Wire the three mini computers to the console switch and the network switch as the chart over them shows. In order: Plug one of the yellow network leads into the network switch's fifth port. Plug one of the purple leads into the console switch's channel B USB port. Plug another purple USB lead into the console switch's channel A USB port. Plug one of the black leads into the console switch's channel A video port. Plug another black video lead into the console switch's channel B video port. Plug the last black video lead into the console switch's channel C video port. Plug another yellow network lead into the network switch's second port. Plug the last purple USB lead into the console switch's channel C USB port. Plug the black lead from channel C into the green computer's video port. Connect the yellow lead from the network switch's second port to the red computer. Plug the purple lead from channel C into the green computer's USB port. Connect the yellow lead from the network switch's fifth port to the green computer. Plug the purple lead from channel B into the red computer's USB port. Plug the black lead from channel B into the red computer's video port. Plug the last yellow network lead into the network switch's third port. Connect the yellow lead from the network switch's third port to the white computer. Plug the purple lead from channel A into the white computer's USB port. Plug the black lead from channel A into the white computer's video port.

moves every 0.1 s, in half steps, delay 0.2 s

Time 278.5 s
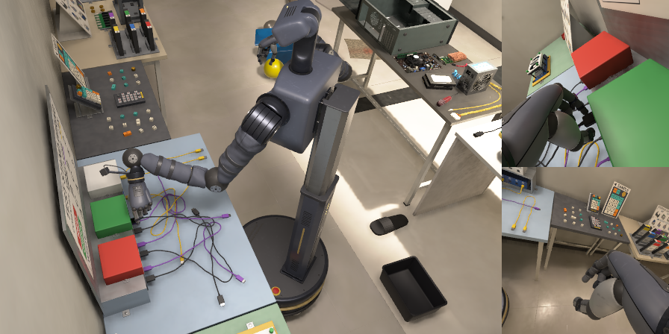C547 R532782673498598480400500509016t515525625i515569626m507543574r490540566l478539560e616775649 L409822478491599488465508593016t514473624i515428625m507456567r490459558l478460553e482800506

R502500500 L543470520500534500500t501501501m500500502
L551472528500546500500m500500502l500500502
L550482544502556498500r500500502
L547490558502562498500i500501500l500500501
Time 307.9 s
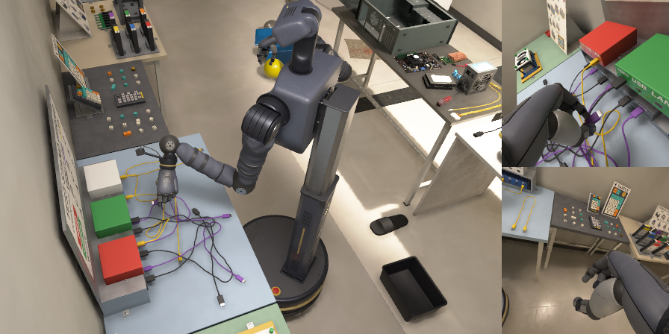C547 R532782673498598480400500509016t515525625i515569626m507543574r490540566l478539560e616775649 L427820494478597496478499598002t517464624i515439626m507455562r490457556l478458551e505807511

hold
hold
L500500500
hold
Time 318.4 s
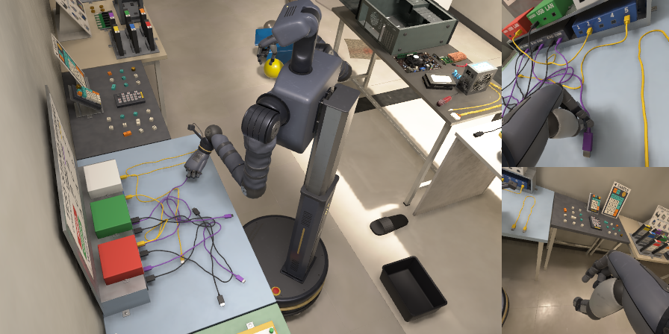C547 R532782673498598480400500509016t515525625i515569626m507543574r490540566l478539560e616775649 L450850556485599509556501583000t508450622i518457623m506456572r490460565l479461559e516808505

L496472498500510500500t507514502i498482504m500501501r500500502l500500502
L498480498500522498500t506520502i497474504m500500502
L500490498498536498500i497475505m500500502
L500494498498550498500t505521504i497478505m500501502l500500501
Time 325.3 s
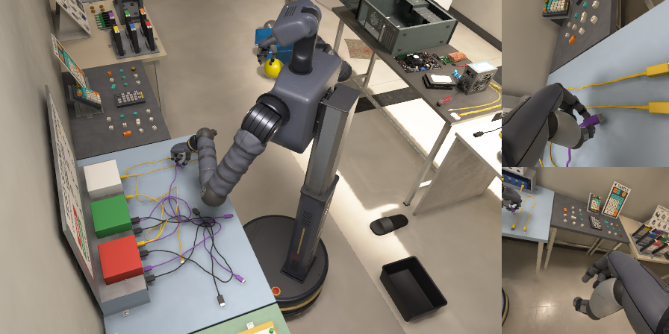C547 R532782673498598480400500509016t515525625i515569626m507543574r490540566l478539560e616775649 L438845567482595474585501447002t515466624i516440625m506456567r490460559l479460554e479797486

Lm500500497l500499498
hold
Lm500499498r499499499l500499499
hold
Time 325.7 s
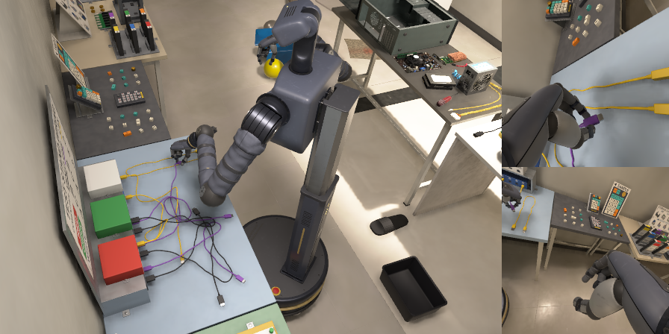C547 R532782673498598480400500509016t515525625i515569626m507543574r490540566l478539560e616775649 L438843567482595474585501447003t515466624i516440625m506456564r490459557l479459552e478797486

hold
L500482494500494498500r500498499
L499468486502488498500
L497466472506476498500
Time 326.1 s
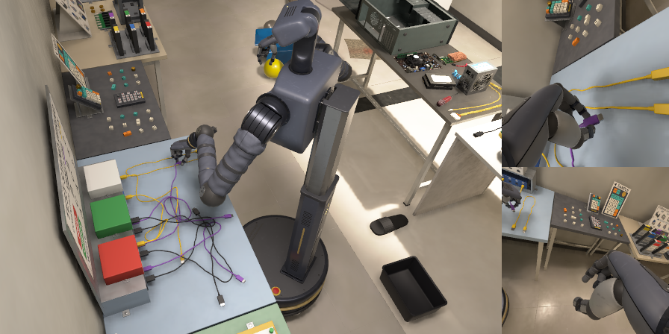C547 R532782673498598480400500509016t515525625i515569626m507543574r490540566l478539560e616775649 L438843567483595474585501447003t515466624i516440625m506455563r490458556l478459551e478797486

L494472458508464496500e505500488
L492470444510454496500
L491468436512446497500
L493466432512442497500
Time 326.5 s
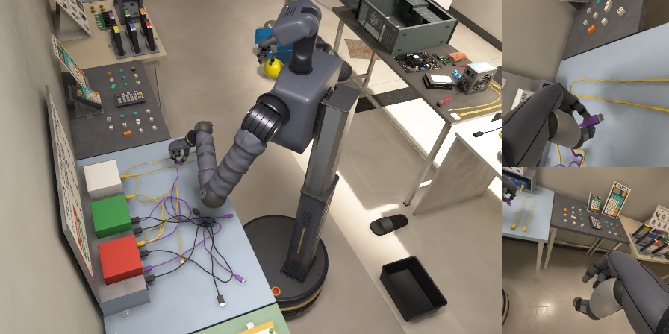C547 R532782673498598480400500509016t515525625i515569626m507543574r490540566l478539560e616775649 L437835559492597476596501471003t515466624i516440625m506455563r490457556l478458551e480797483

L493466430514440499500
L495468428514438501500
L495470428514438501500e521506487
L493474428512440503500
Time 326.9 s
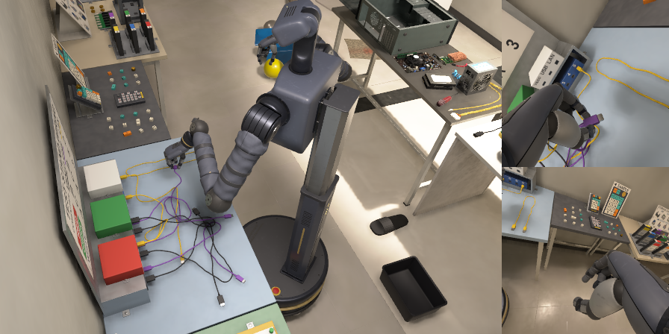C547 R532782673498598480400500509016t515525625i515569626m507543574r490540566l478539560e616775649 L436828544501599486599501515003t515466624i516440625m506455563r490457556l478458551e485799480

L493476428512440505500
L495478430512440507500e559526522
L495480430510438510500e589540558
L499486430508438510500e587534572
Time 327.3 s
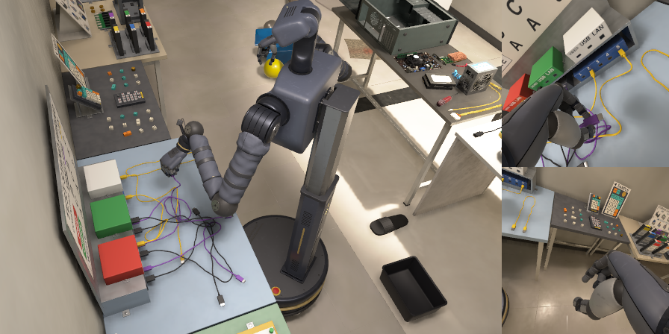C547 R531782673499598480400500509016t515525625i515569626m507543574r490540566l478539560e616775649 L434823531502600496585500552003t515466624i516440625m506455563r490457556l478458551e489800478

L499488430507438512500e567522567
L497492430507440512500e548514558
L497494430505440514500e532510553
L497494430503440514500e522506551
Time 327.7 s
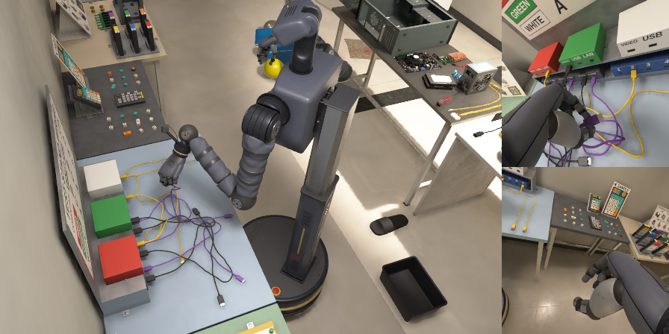C547 R532782673498598480400500509016t515525625i515569626m507543574r490540566l478539560e616775649 L433819516494600504553500585003t515466624i516440625m506455563r490457556l478458551e506807490

L497494432503440514500e510502550
L491496440501442514500e496500548
L486500451499446512500e482498547
L478504465498456506500e472494545
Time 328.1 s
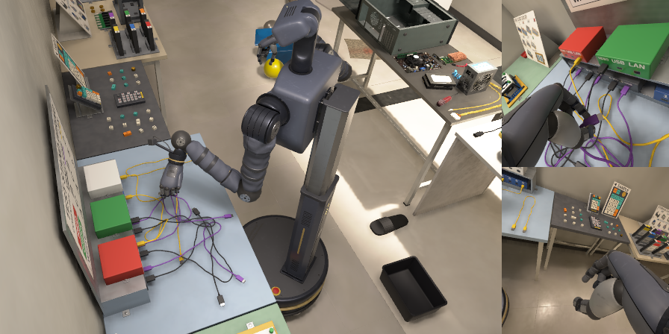C547 R532782673498598480400500509016t515525625i515569626m507543574r490540566l478539560e616775649 L432818501483598502511500599003t515466624i516440625m506455563r490457556l478458551e511808501

L475508477498464502500e466492539
L477508487498474502500e469492531
L484506493498482502500e477494521
L492504498500490500500
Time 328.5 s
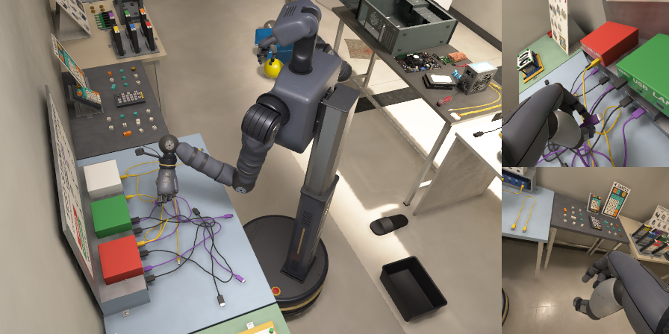C547 R531782673498598480400500509016t515525625i515569626m507543574r490540566l478539560e616775649 L427819494479598495480500598003t515466624i516440625m506455563r490457556l478458551e506807510

hold
hold
hold
hold
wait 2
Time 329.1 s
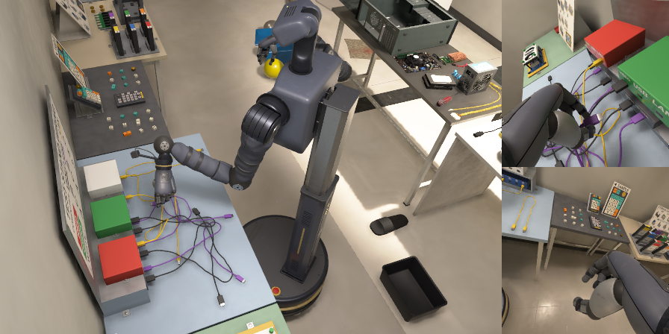C547 R532782673498598480400500509016t515525625i515569626m507543574r490540566l478539560e616775649 L426820494479598494474500597003t515466624i516440625m506455563r490457556l478458551e503806513

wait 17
L498500498
L482504493496496502500e484498491
L461508488492492504500e470496489
L447510482490490506500
L441512480490490506500
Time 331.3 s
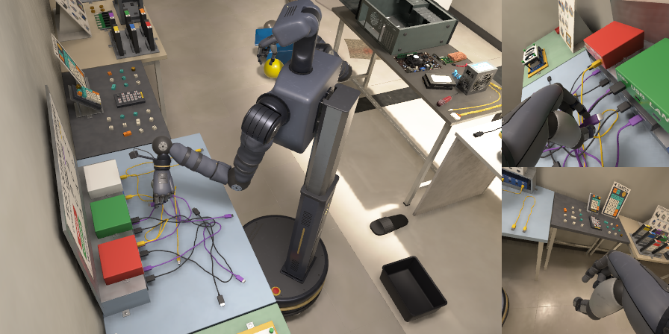C547 R532782673498598480400500509016t515525625i515569626m507543574r490540566l478539560e616775649 L423820493478597492472502596003t515466624i516440625m506455563r490457556l478458551e501806513

L447510484494492504500
L459506488496496504500
L472502489498498502500
L482502491
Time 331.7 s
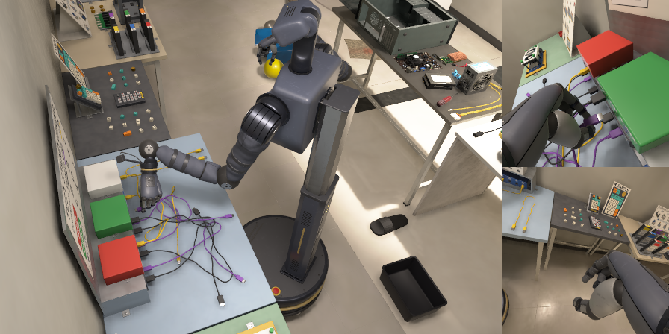C547 R531782673498598480400500509016t515525625i515569626m507543574r490540566l478539560e616775649 L411823489475596485466506594003t515466624i516440625m506455563r490457556l478458551e492804512

hold
hold
L500500500
hold
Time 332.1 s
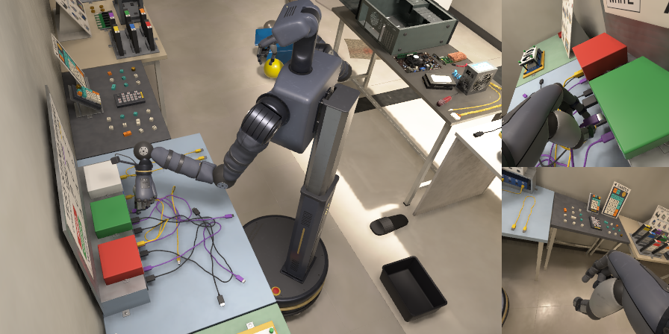C547 R532782673498598480400500509016t515525625i515569626m507543574r490540566l478539560e616775649 L408823487475595484465507593003t515466624i516440625m506455563r490457556l478458551e488802512

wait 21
L498500500
L496500500
L496500498
L496500496
L494500496
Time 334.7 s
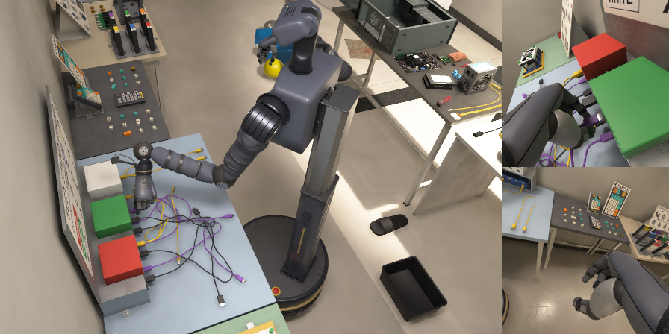C547 R532782673498598480400500509016t515525625i515569626m507543574r490540566l478539560e616775649 L407823487475595484465507593003t515466624i516440625m506455563r490457556l478458551e488802512

L494498498
L492498498
L492500496
L492500496i503515494
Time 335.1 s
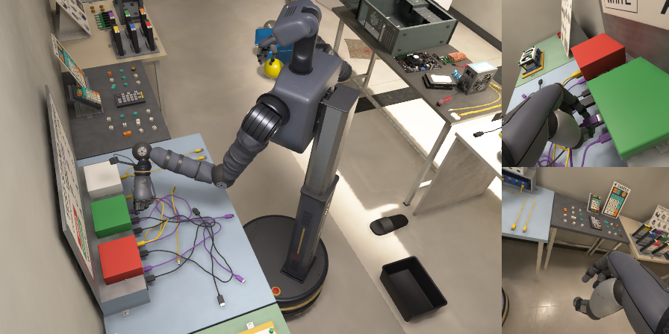C547 R532782673498598480400500509016t515525625i515569626m507543574r490540566l478539560e616775649 L407823487475595484465507593003t515466624i516440625m506455563r490457556l478458551e487802512

hold
hold
hold
L492498500500498500500t505478492i504524490r500500501
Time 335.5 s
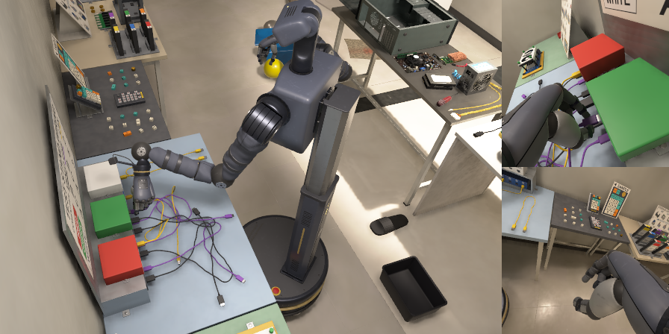C547 R532782673498598480400500509016t515525625i515569626m507543574r490540566l478539560e616775649 L406823487475596484465507593002t513465623i516440625m506455563r490457556l478458551e486802512

L492498502502496498500t506471487i506531485
L490498502504494496500t506470486
Li506532484
L488498501502496498500t506471487r500500499
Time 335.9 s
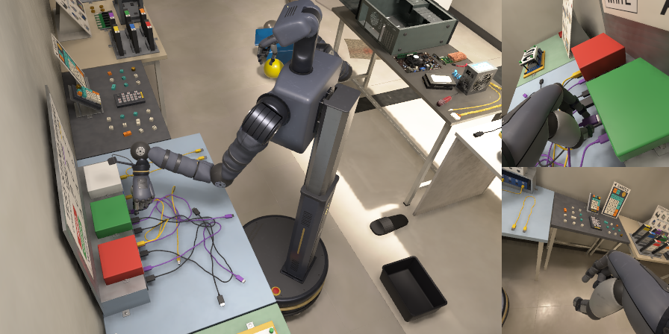C547 R532782673498598480400500509016t515525625i515569626m507543574r490540566l478539560e616775649 L406823487476596484463506593002t514464623i516440625m506455563r490457556l478458551e485801512

L486500501
L484500501
L482500501
L478500499
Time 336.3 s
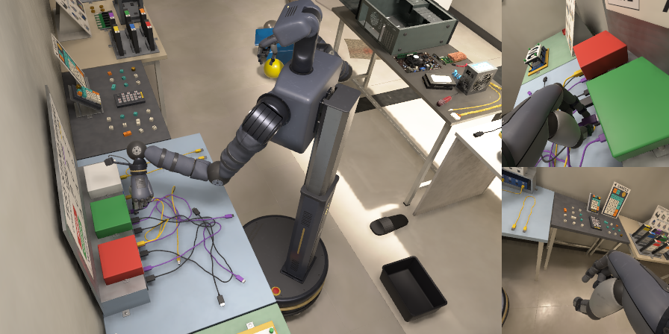C547 R532782673498598480400500509016t515525625i515569626m507543574r490540566l478539560e616775649 L406823487480597485460506591001t513463623i516439625m506455563r490457556l478458551e482800513

L476500499
L476502499t508473487
L480502499
L482500501
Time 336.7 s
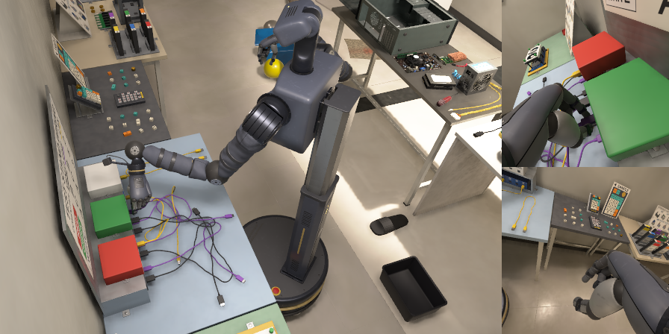C547 R532782673498598480400500509016t515525625i515569626m507543574r490540566l478539560e616775649 L404823487480597485460506591001t512462623i516438626m506455563r490457556l478459551e480799513

hold
Lt510474488
Lt507473487
L484500501t505479491i504526489
L490500500500502502500t502493498i501509498
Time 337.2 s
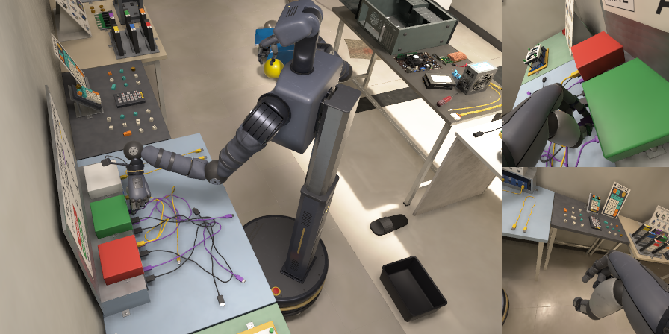C547 R532782673498598480400500509016t515525625i515569626m507543574r490540566l478539560e616775649 L403823487480597485460506591000t512462623i515438626m506455563r490457556l478459551e480798513

L496500500500500500500t501501500i499499500
L498500500t501503500i496498499
L502500500t502504500i499498499
Lt501504500i499498499
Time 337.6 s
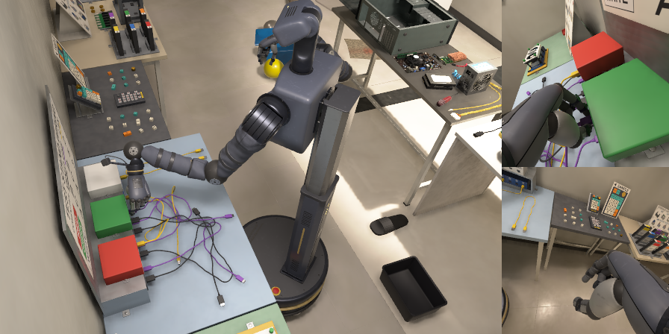C547 R532782673498598480400500509016t515525625i515569626m507543574r490540566l478539560e616775649 L403823487480597485459506591002t510462623i517435627m506455563r490457556l478459551e480799514

L504498502t502507501i499497500m500501505r500502504l500500503
L504492502t502507502i499498500m500501506r500501504l500501503
L508486504500502500500t502506502i499500500m500500506r500502507l501502506
L518478507500510500500t502503501i500502500m500499504l500501504
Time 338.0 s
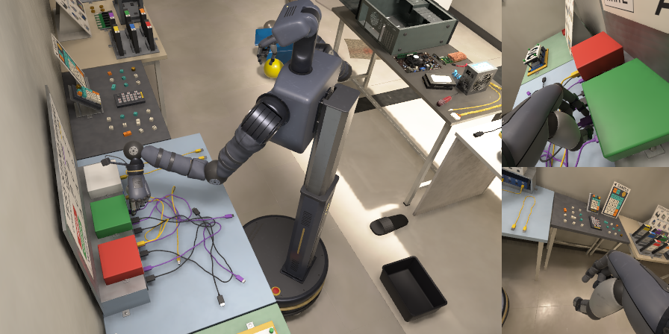C547 R532782673498598480400500509016t515525625i515569626m507543574r490540566l478539560e616775649 L403823487480597485460506591009t512468623i516432626m506456565r490458558l478459552e481799514

L532472511500520500500i500502500m500499504r500500504l500500503
L543470514500532500500m500500502r500500502l500500502e553524476
L547470516500544500500m500500502r500500502
L541470514500554500500m500500502
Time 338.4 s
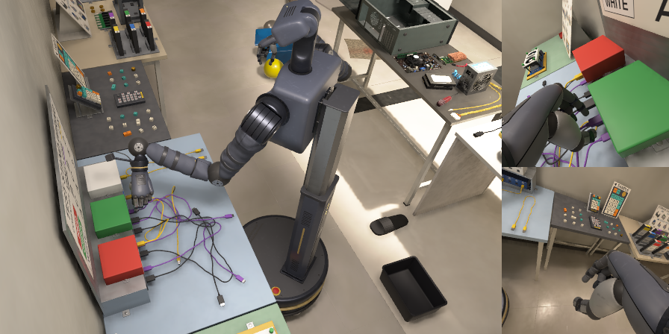C547 R531782673499598480400500509016t515525625i515569626m507543574r490540566l478539560e616775649 L408817489478597487470506595013t515473624i515433626m506455571r490459564l478460557e488802511

L530472511500562498500r500500502l501500501
L520474507500564498500m500500501e550514444
L514474505502564498500m500501501e541508438
L512474505502564498500l500501501e535504438
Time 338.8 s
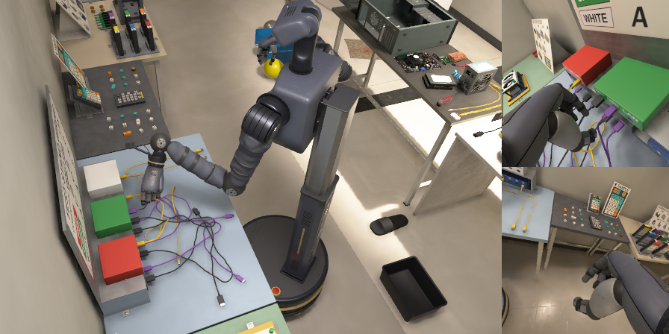C547 R532782673499598480400500509016t515525625i515569626m507543574r490540566l478539560e616775649 L416811492475597497511506599013t515473624i515433626m507455573r490459566l479460559e501807501

L512474505502564498500e531498435
L512474505500564498500e525492423
L512472505500564500500e521488423
L512474505502564498500e517486431
